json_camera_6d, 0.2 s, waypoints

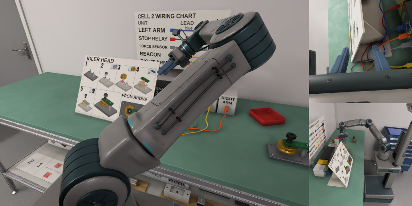R 36 -133 775, -69 59 42, 43 -14 89, 45. Base. Camera 468, -2 -89 -46
{"arm": {"position": [0.036, -0.133, 0.775], "rotation": [-0.583, -0.798, 0.153, 0.428, -0.142, 0.892], "gripper": 0.045}, "base": [0.000, 0.000, 0.000]}

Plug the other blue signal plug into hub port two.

{"arm": {"position": [0.049, -0.142, 0.770], "rotation": [-0.766, -0.627, 0.140, 0.433, -0.343, 0.834], "gripper": 0.044}, "base": [0.000, 0.000, 0.000]}
